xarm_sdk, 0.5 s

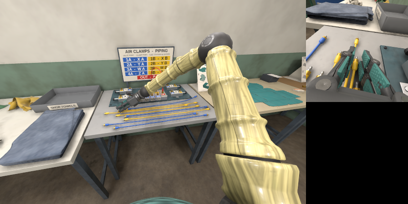R 795 15 34, 4 88 -47, 97 -14 -18, 20. Base. Head -18 34. Camera 134 -28 509, 78 -26 -57, -32 -95 0
arm.set_servo_cartesian([794.8, 15.3, 33.5, -159.1, -59.5, 63.8])
arm.set_gripper_position(149)
base.move(0.0, 0.0, 0.0)
head.move(-18.4, 34.4)

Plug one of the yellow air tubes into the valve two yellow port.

arm.set_servo_cartesian([795.1, 15.0, 32.2, -159.2, -59.5, 63.8])
arm.set_gripper_position(0)
